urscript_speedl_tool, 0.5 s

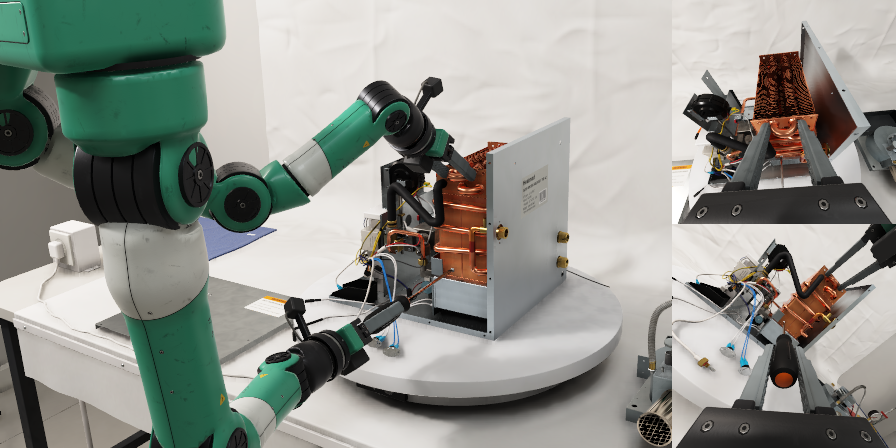R 47 514 1134, 62 0 79, 62 -61 -49, 30. L 177 328 1272, 50 57 64, 79 0 -62, 40. Base. Camera 689, -2 30 95, 100 6 0

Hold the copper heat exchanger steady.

speedl(in_tool([0.002, 0.005, 0.001, 0.00, 0.00, -1.06]), a=5) # right
rq_move(255) # right
speedl(in_tool([0.000, 0.000, 0.000, 0.00, 0.00, 0.00]), a=5) # left
rq_move(154) # left
set_base([0.000, 0.000, 0.000])
